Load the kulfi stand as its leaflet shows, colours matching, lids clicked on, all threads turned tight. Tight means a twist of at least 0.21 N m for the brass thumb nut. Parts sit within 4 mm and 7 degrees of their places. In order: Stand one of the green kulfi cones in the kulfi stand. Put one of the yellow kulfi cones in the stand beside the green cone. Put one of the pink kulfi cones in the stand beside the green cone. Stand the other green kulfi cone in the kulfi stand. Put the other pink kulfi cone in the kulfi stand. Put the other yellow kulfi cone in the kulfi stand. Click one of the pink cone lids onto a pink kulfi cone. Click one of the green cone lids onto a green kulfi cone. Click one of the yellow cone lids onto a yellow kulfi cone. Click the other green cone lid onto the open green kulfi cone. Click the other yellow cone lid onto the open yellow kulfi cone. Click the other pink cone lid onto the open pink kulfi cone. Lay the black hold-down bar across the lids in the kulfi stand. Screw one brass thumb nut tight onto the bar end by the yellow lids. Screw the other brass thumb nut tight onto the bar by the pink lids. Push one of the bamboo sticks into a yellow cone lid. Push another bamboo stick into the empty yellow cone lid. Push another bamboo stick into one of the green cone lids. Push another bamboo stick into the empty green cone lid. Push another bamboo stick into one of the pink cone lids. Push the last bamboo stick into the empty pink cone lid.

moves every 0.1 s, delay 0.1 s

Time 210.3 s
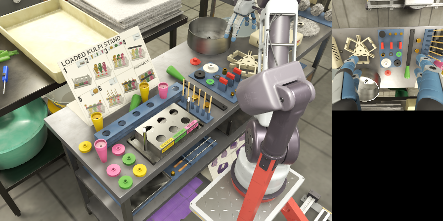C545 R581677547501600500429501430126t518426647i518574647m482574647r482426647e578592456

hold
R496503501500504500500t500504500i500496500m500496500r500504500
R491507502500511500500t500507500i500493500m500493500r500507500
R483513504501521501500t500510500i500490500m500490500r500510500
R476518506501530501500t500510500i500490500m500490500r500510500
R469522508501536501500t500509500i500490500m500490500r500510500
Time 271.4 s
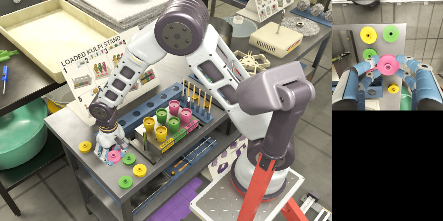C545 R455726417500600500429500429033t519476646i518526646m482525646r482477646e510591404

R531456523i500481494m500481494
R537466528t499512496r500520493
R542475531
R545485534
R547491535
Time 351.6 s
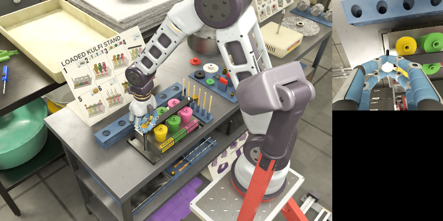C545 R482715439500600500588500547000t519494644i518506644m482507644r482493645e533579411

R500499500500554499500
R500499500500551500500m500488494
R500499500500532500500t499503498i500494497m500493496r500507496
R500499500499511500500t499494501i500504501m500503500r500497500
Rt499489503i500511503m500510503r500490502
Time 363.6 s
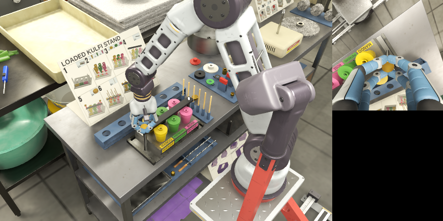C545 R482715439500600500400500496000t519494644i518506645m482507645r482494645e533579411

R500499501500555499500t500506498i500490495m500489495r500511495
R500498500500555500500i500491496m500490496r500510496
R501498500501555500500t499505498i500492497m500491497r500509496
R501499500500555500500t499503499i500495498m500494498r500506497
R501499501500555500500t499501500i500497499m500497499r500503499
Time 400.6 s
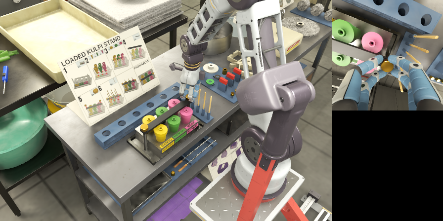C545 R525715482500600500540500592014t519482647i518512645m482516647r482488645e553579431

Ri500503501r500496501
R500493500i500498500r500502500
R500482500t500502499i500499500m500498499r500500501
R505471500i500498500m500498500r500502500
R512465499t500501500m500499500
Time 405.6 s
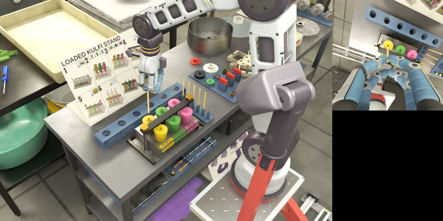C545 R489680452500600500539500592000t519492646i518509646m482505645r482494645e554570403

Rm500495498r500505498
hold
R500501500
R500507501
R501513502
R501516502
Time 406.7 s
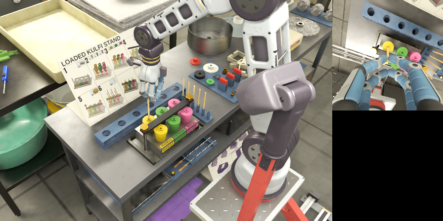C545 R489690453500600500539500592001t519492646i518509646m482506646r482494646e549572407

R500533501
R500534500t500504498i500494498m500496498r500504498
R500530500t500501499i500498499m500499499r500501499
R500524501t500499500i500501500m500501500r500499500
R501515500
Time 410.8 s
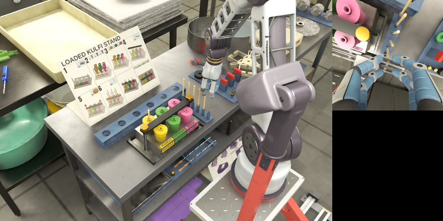C545 R546714486500600500539500592019t519483647i518518647m482518647r482482646e563577432

R500506500i500495500m500495500
Rt500505500i500494500m500494500r500505500
R500501500t500505500i500494500m500494500r500505500
Rt500505500i500494500m500494500r500505500
Rt500505500i500494500m500494500r500505500
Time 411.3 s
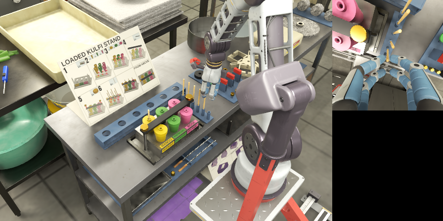C545 R546716486500600500539500592005t519490647i518511647m482510647r482489647e562578433

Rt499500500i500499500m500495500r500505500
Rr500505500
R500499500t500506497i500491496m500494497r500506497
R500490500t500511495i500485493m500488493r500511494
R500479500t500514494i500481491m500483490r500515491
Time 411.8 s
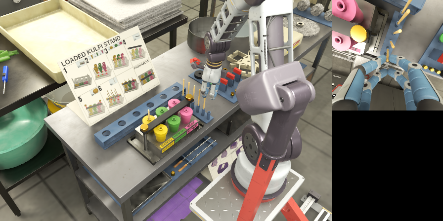C545 R546716486500600500539500592003t518491647i518510647m482506647r482493647e562578433

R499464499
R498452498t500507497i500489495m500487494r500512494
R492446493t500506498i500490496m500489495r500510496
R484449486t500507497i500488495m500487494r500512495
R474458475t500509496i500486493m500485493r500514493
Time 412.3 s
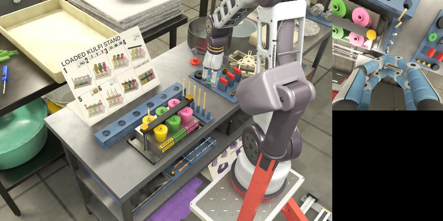C545 R544694484500600500539500592000t518494646i518505646m482505646r482494646e567570414

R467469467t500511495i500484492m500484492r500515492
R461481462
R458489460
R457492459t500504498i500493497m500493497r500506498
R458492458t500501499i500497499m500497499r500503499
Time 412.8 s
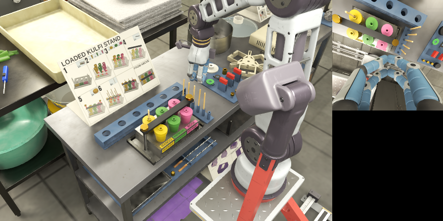C545 R526682466500600501539499592000t518495646i518505646m482505646r482494646e568568398

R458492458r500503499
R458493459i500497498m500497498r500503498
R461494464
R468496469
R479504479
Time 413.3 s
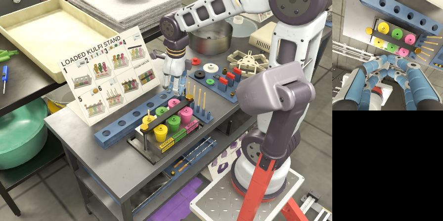C545 R506678445500600501539499592000t518493646i518506646m482505646r482493646e568567393

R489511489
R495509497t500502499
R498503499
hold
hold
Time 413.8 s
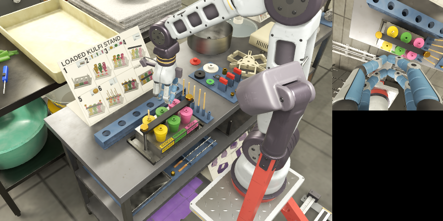C545 R501680441500600500539500592000t518493646i518506646m482506646r482493646e566568394

R506503506r500503499
R513507512t500498499i500501499m500501499r500499499
R521512521t500492500i500508500m500509500r500493500
R528515527t500488501i500512501m500513501r500489501
R533517532t500490501i500511501m500512501r500490501
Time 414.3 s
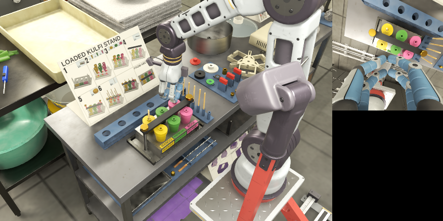C545 R507684447500600500539500592005t518488646i518510645m482509645r482489645e566568396

R535518534i500507501
R536520535t500499500m500503500
R536519535i500501500
R536519536
R536519536t500501500i500499500m500499500r500501500
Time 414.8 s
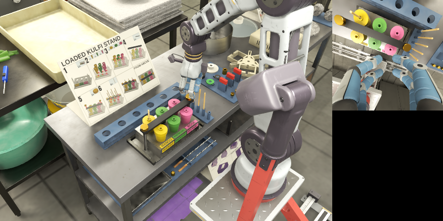C545 R525693465499600499539501592021t518481647i518519647m482519646r482481646e564569405

R536519535
R535519534
R533519532
R528518527
R518517517
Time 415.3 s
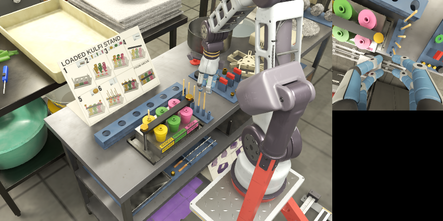C545 R543703483499600499539501592019t518482647i518518647m482518646r482482646e564573420

R508515508
R502510502
hold
hold
hold
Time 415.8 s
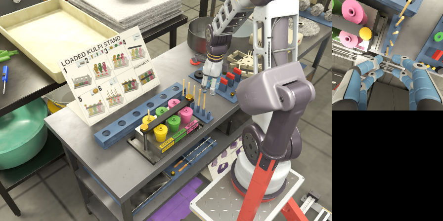C545 R546708486500600500539500592019t518482647i518518647m482518646r482482646e564575427

R499507500
R499514499
R499517499
R499515499t500502500i500498500m500499500r500501500
R499511500t500505500i500495500m500496500r500504500
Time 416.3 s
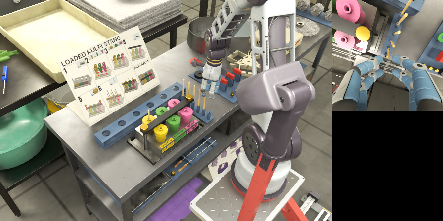C545 R546714486500600500538500592019t518482647i518517647m482518646r482482646e563577431

R500506499
Rt500505500i500495500m500496500r500504500
R500501500t500505500i500495500m500495500r500504500
Rt500505500i500495500r500504500
Rt500505500i500495500m500495500r500504500
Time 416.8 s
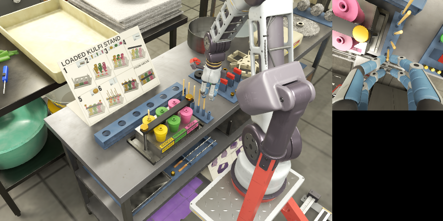C545 R546716486500600500539500592004t518490647i518511647m482512646r482488646e562578433

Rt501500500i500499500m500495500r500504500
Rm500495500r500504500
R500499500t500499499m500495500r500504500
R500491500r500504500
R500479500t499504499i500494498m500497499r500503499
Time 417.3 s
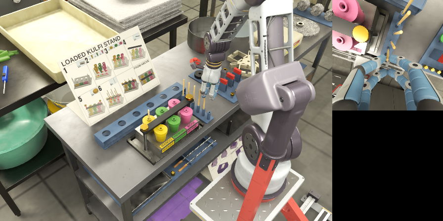C545 R546716486500600500539500592005t519490647i518510647m482507647r482492647e562578432

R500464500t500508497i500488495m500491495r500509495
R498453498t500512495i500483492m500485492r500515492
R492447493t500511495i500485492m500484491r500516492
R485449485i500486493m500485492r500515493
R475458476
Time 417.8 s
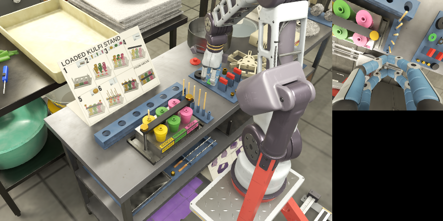C545 R544694484500600500539500592000t518494645i518505645m482505646r482494646e566572418

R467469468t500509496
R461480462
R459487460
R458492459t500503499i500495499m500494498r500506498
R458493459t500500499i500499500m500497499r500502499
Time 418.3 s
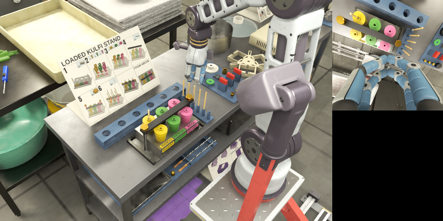C545 R524681463500600501539499592000t518494646i518505645m482505646r482494646e568568398

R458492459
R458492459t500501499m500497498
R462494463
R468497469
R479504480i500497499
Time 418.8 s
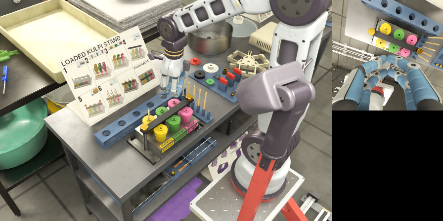C545 R506677445500600501539499592000t518492646i518506646m482506646r482493646e569567393

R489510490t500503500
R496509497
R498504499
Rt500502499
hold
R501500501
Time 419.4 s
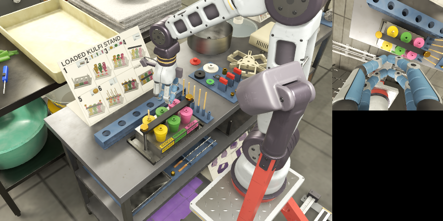C545 R502680441500600500539500592000t518493646i518506646m482506646r482493646e566567394

R506503505t500499499i500501499m500501499r500499499
R512507511t500493500i500507500m500508500r500493500
R520511520t500490501i500512501m500513501r500489501
R527515527t500491501i500511501r500490501
R532517532m500507501
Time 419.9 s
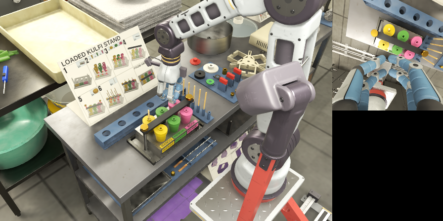C545 R508684447500600500539500592012t518485647i518514646m482514646r482486646e566568397

R534518534
R536519535501499499500
R536520535m500499500
R535520535
R535519535
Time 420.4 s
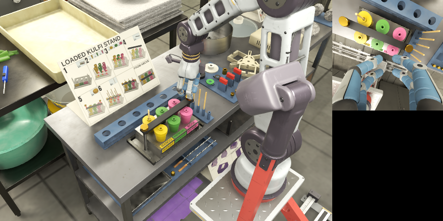C545 R525693465500600500538500593020t518482647i518518647m482518647r482481646e564569407

R536519535r500501500
R535519534
R532519531
R527518527
R517517517
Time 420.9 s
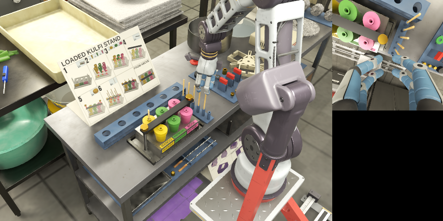C545 R542703482500600500538500593020t518482647i518518647m482518647r482482646e564573423

R508515508
R502509502
hold
hold
R502503501
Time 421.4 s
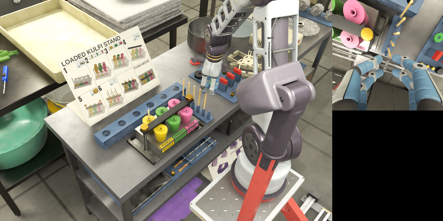C545 R546708486500600500538500593020t518482647i518518647m482518647r482482646e564575426

R504506503
R504510503
R502513502
R501517500
R501518500t500502500i500498500m500498500r500501500
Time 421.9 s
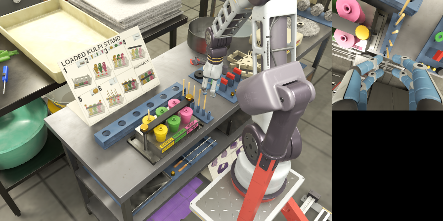C545 R547713487500600500538500593020t518482647i518518647m482518647r482482646e563577431

R501513500t500505500i500495500m500495500r500505500
R500507500t500505500m500495500
Rt500505500i500495500m500495500r500505500
Rt500505500i500495500m500495500r500505500
Rt500505500i500495500m500495500r500505500
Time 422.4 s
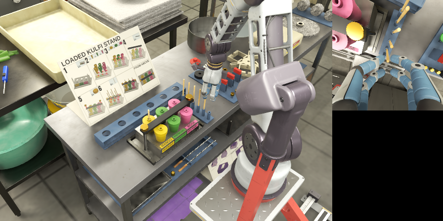C545 R547718487500600500538500593009t518488647i518513647m482512647r482487646e562579434

Rt500505500i500495500m500494500r500505500
R500496500i500497500m500494500r500505500
R500492500t500500499i500500499r500505500
R500488500t500505498i500492497m500495498r500505498
R500487500t500509496i500486494m500489494r500510495
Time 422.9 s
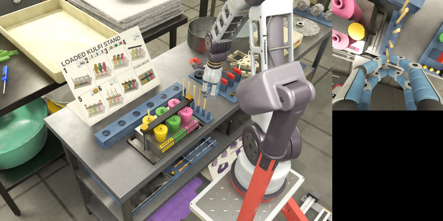C545 R547715487500600500538500593004t518491647i518511647m482506648r482493647e563577432

R500487500t500513494i500481491m500484490r500515491
R500488500m500485491
Rt500513494m500485492r500515492
R500498500
hold
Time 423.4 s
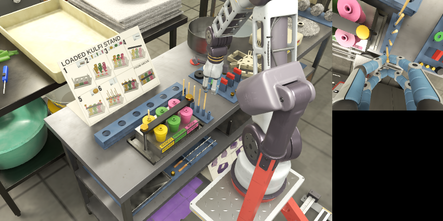C545 R547710487500600500538500593000t518493646i518509646m482505646r482494645e564576428

hold
R500491500
R499480500
R495466496
R490459491
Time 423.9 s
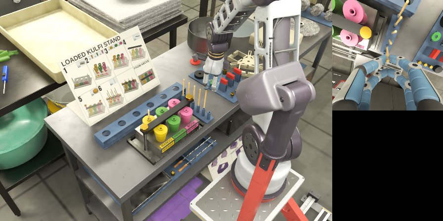C545 R547705487500600500538500593000t518493646i518509646m482505646r482494645e565575425

R480460480
R471468472
R464477466499499500500
R463482464
R461484462
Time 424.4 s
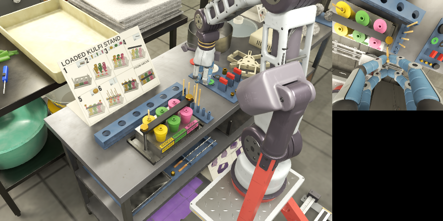C545 R532687472501600500537499593000t518493646i518509646m482505646r482494645e567569404

R461484462
R461484462
R461484462
R461484462
R463487464
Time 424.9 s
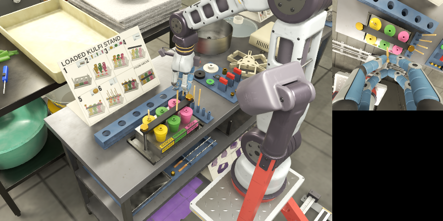C545 R514679454501600501537499593000t518493646i518509646m482505646r482494645e568567396

R468494470
R475504476
R485512486
R494515494
R498511499
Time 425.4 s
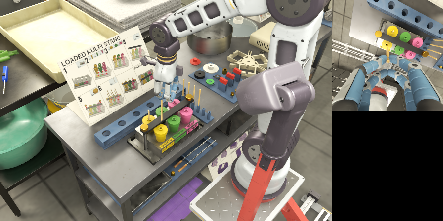C545 R502680441501600500537499593000t518493646i518509646m482505646r482494645e566568394

R499505499
hold
hold
R500507501
R499513501
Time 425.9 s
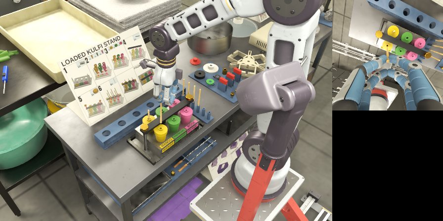C545 R501683441500600500537500593000t518493646i518509646m482505646r482494645e565568395

R499516501
R500514500
R500513500
R500513500
R500520500
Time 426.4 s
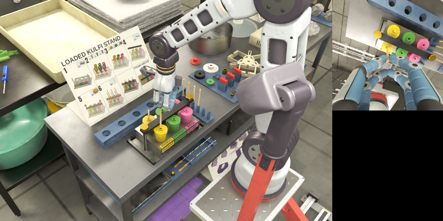C545 R501689441500600500537500593000t518493646i518509646m482505646r482494645e561568398

R500528500
R500533499
R500534499t500509496i500487494m500489495r500511495
R500530499t500503499i500495499m500496499r500504499
R500524500t500499500i500501500m500501500r500499500
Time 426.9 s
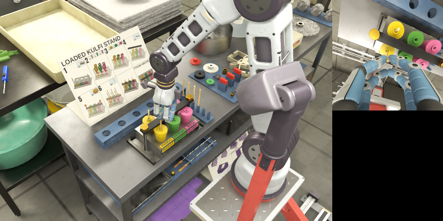C545 R501706441500600500537500593001t518492647i518509647m482505646r482494646e550571406

R500515500
R499508500t500499499i500501499r500499499
R500503499m500501499
Rt500497500i500503500m500503500r500498500
Rt500493500i500506500m500508500r500494500
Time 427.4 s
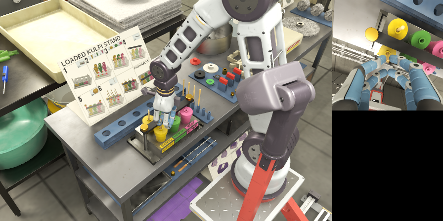C545 R501710441500600500537500593006t518490646i518512646m482508646r482492645e547573408

Rt500492500i500508500m500510501r500491501
Ri500505500
Ri500502500r500495501
R500495500
R500487500m500501500
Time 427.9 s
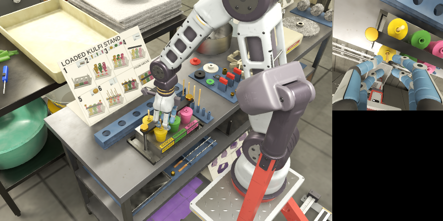C545 R501710441500600500537500593020t518482646i518518647m482517647r482483647e548573407

R502479502r500499500
R504473506
R511476514
R520486524
R527497534
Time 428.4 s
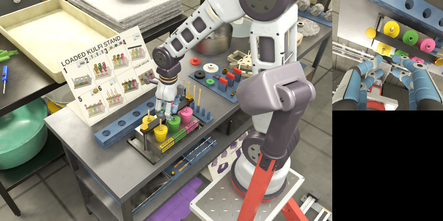C545 R504699445500600500537500593020t518482646i518518646m482518647r482482647e555570403

R531503539
R533506541
R534506541
R534506541
R534506541
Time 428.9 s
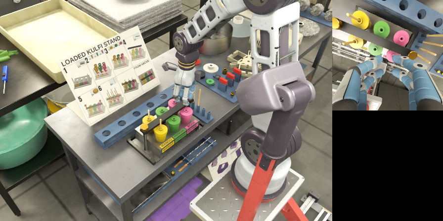C545 R522701467500600499537501593020t518482646i518518646m482518647r482482647e559571413

R534506541
R534506542
R532506539
R528507533
R520509524
